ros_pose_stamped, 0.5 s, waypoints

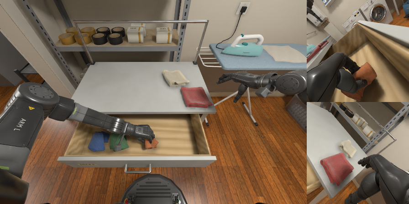R 495 -357 974, 21 12 -97, 86 46 24, 96, tips 16 -12 123, 21 104 125, 4 106 125, -13 107 121, -28 104 103. L 354 21 712, 0 -30 -95, 1 95 -30, 12, tips 22 -25 125, 23 -53 127, 5 -51 126, -13 -47 121, -28 -49 110. Base. Head 0 49. Camera 87 -2 1387, 63 0 -77, 0 -100 0
right_pose: {position: {x: 0.4949, y: -0.3567, z: 0.9740}, orientation: {x: 0.511, y: 0.851, z: 0.106, w: 0.063}}
right_gripper: {position: 0.0960}
right_thumb: {thumb_x: 0.0156, thumb_y: -0.0117, thumb_z: 0.1231}
right_index: {index_x: 0.0209, index_y: 0.1040, index_z: 0.1248}
right_middle: {middle_x: 0.0043, middle_y: 0.1063, middle_z: 0.1252}
right_ring: {ring_x: -0.0126, ring_y: 0.1070, ring_z: 0.1215}
right_little: {little_x: -0.0278, little_y: 0.1038, little_z: 0.1025}
left_pose: {position: {x: 0.3537, y: 0.0214, z: 0.7115}, orientation: {x: 0.004, y: 0.988, z: -0.154, w: 0.003}}
left_gripper: {position: 0.0115}
left_thumb: {thumb_x: 0.0220, thumb_y: -0.0255, thumb_z: 0.1253}
left_index: {index_x: 0.0232, index_y: -0.0533, index_z: 0.1265}
left_middle: {middle_x: 0.0045, middle_y: -0.0507, middle_z: 0.1257}
left_ring: {ring_x: -0.0127, ring_y: -0.0467, ring_z: 0.1209}
left_little: {little_x: -0.0279, little_y: -0.0493, little_z: 0.1095}
base: {forward: 0.0000, left: 0.0000, turn_left: 0.000}
head: {pan: -0.001, tilt: 0.849}

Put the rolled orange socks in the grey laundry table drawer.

right_pose: {position: {x: 0.4950, y: -0.3570, z: 0.9735}, orientation: {x: 0.511, y: 0.851, z: 0.105, w: 0.063}}
right_thumb: {thumb_x: 0.0155, thumb_y: -0.0119, thumb_z: 0.1236}
right_index: {index_x: 0.0209, index_y: 0.1057, index_z: 0.1246}
right_middle: {middle_x: 0.0043, middle_y: 0.1064, middle_z: 0.1252}
right_ring: {ring_x: -0.0125, ring_y: 0.1070, ring_z: 0.1215}
right_little: {little_x: -0.0279, little_y: 0.1044, little_z: 0.1022}
left_pose: {position: {x: 0.3533, y: 0.0564, z: 0.6930}, orientation: {x: 0.006, y: 0.988, z: -0.153, w: 0.004}}
left_gripper: {position: 0.0001}
left_thumb: {thumb_x: 0.0168, thumb_y: -0.0500, thumb_z: 0.1181}
left_index: {index_x: 0.0201, index_y: -0.0393, index_z: 0.1210}
left_middle: {middle_x: 0.0048, middle_y: -0.0448, middle_z: 0.1226}
left_ring: {ring_x: -0.0119, ring_y: -0.0458, ring_z: 0.1211}
left_little: {little_x: -0.0274, little_y: -0.0494, little_z: 0.1095}
base: {forward: 0.0001, left: 0.0000, turn_left: 0.000}
